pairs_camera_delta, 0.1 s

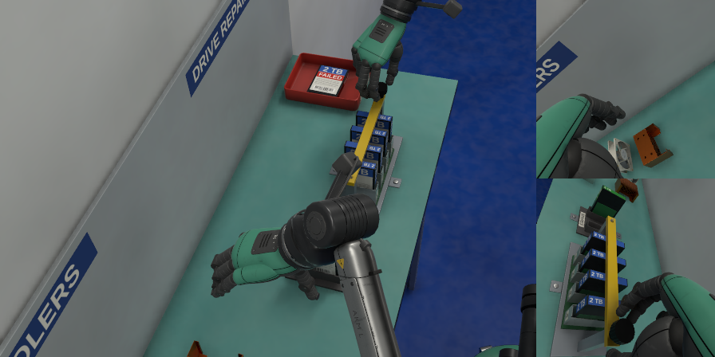R 220 -179 1305, 11 64 76, -70 59 -40, 36, tips 15 21 125, 24 72 125, 6 72 125, -10 40 66, -22 39 60. L 2 139 897, 9 64 76, 94 19 -27, 96, tips 15 12 123, 21 -106 124, 4 -106 125, -13 -107 122, -28 -104 102. Camera 1044, -9 -64 -76

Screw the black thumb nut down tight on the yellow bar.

R: position x=-1 y=+0 z=-1 rotation rx=-3.3 ry=-18.9 rz=-21.7 grip=-1 thumb thumb_x=+0 thumb_y=+0 thumb_z=+0 index index_x=+0 index_y=-1 index_z=+0 ring ring_x=+0 ring_y=+0 ring_z=+0 little little_x=+0 little_y=+0 little_z=+0 | L: position x=+0 y=+0 z=+0
